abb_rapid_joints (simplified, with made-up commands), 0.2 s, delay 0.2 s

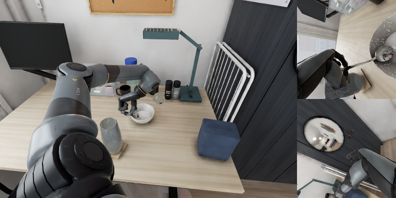R joints 20 48 -10 120 -131 42 -71, 578 -63 371, 37 93 -7, 89 -38 -24, 96, tips 17 -13 122, 29 106 124, 6 107 125, -18 107 121. L joints 43 87 -62 70 -105 114 -84, 358 557 135, -51 -30 -80, 48 -87 2, 0, tips 17 -39 107, 24 -52 108, 6 -45 63, -14 -43 56. Torso joints 619. Camera 106 67 650, 51 61 -60, 77 -64 0
T_ROB_R: MoveAbsJ [20.3,48.3,-10.0,120.4,-131.1,41.6,-70.5], v10, fine, tool0;
T_ROB_R: g_MoveTo 96.0;
T_ROB_R: Set_thumb [16.8,-12.7,121.9];
T_ROB_R: Set_index [29.1,105.9,123.5];
T_ROB_R: Set_middle [5.6,107.0,124.6];
T_ROB_R: Set_ring [-18.0,106.8,121.1];
T_ROB_L: MoveAbsJ [43.2,87.4,-61.6,69.9,-105.5,114.3,-84.0], v10, fine, tool0;
T_ROB_L: g_MoveTo 0.0;
T_ROB_L: Set_thumb [17.1,-38.7,106.9];
T_ROB_L: Set_index [24.4,-52.1,108.1];
T_ROB_L: Set_middle [5.6,-45.2,63.0];
T_ROB_L: Set_ring [-13.5,-42.6,56.2];
Set_torso [619.0];

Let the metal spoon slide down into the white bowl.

T_ROB_L: MoveAbsJ [40.1,86.7,-59.5,61.1,-95.0,114.4,-87.2], v200, fine, tool0;
T_ROB_L: Set_thumb [18.0,-43.0,104.8];
T_ROB_L: Set_index [24.5,-49.8,106.8];
T_ROB_L: Set_middle [5.6,-45.1,63.1];
T_ROB_L: Set_ring [-13.4,-42.3,56.4];
